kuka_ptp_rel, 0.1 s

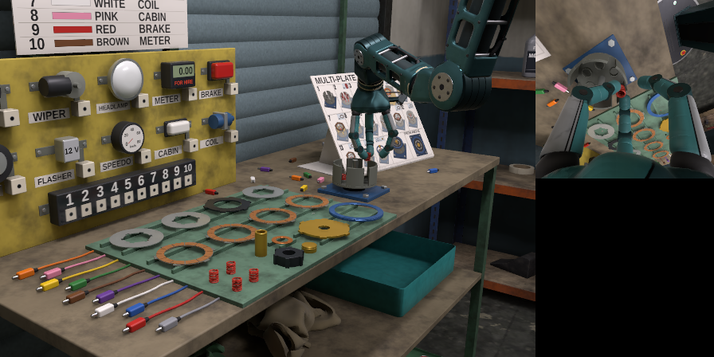R joints 24 10 99 -22 -81 -148, 414 -194 113, -9 5 -99, -50 86 9, 26, tips 0 -16 153, 27 15 152, -15 9 155. Torso joints 845. Base. Camera -205 1055 414, 57 -78 -26, -80 -60 1

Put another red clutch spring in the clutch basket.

PTP_REL {A1 0.38, A2 0.23, A3 -0.59, A4 0.16, A5 0.48, A6 -0.20}
GRIP(11.3)
